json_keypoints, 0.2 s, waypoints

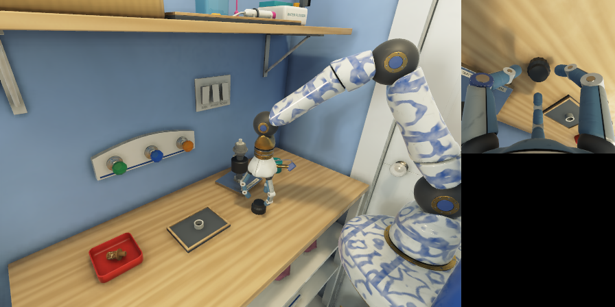R 434 248 64, 0 -1 -100, -39 92 -1, 63, tips 0 -39 146, 34 19 146, -34 19 147. Camera -77 687 552, 76 -47 -45, -52 -85 2
{"arm": {"points": [434.5, 248.9, 183.9, 450.3, 209.9, 64.2, 418.1, 285.9, 63.7], "thumb": [0.0, -39.4, 146.4], "index": [33.9, 19.4, 146.4], "middle": [-34.3, 19.4, 146.9]}}

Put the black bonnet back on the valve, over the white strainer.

{"arm": {"points": [434.5, 249.0, 177.9, 450.3, 210.0, 58.2, 417.9, 286.0, 57.7], "thumb": [0.0, -39.2, 146.4], "index": [34.0, 19.5, 146.3], "middle": [-34.7, 19.4, 146.8]}}
